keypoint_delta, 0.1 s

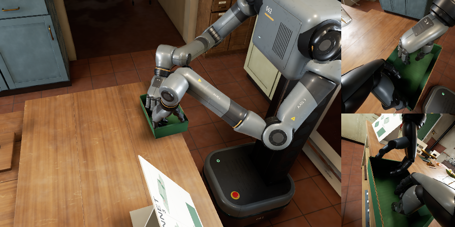R -16 781 827, 8 100 -6, -44 -2 -90, 19, tips 17 30 123, 25 67 125, 6 63 124, -14 67 121. L 27 751 731, 49 85 18, 87 -46 -16, 53, tips 15 -8 123, 26 -77 125, 6 -78 124, -15 -80 122. Base. Camera 799, 2 70 72, 100 -3 0

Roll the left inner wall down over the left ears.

R498521501511497512504500498t500492501i500501500m500501502r500500501 L500511487489505507515493498t502493500i500498500m500500500r500504499 B500500500
